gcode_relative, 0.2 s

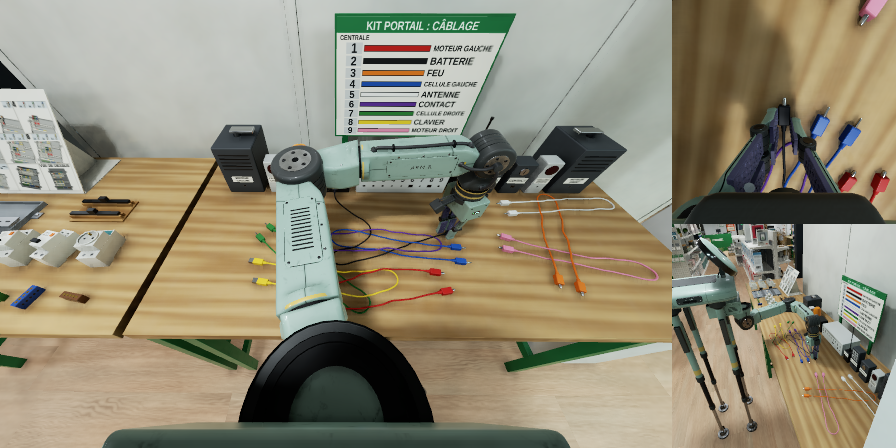R 614 -309 22, 3 -8 -100, -96 -27 0, 14. Base. Head 0 50. Camera 233 0 510, 64 0 -77, 0 -100 0

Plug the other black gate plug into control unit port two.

G91 G1 X-0.1 Y0.5 Z13.9 A0.0 B0.2 C0.3 S0.0
